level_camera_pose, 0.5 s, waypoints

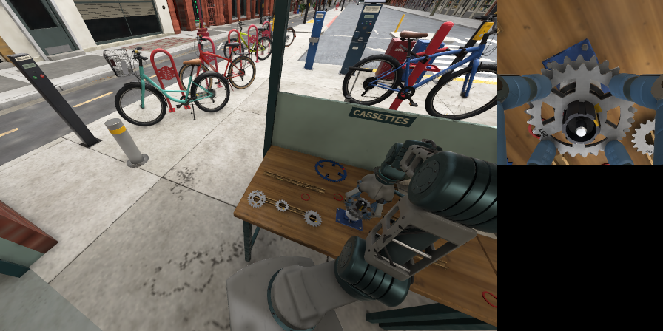R 464 593 367, 0 100 0, -100 0 10, 78, tips 0 -48 157, 49 0 157, 0 49 157, -48 0 157. Base. Head -12 45. Camera 720, 0 71 71, 100 0 0
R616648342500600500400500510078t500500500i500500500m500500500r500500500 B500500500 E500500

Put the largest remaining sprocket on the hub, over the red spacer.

R616650342500600500400500510088t500494500i506500500m500506500r494500500
